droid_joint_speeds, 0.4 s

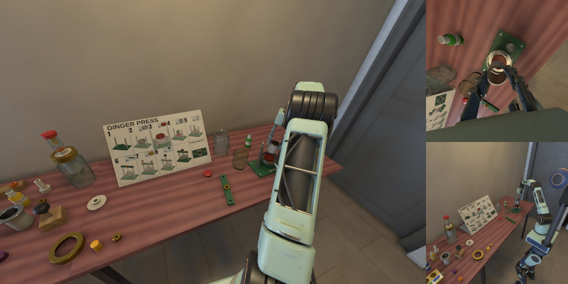R joints 36 47 -5 59 12 75 -2, 550 -359 1083, 8 11 -99, -64 -76 -13, 48. Torso joints 424. Base. Camera 5 114 1574, 78 -19 -60, -24 -97 0

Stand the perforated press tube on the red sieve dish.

[0.06, 0.07, 0.11, 0.10, -0.07, -0.17, 0.01, 0.70, -0.002, 0.000, 0.000, 0.000]
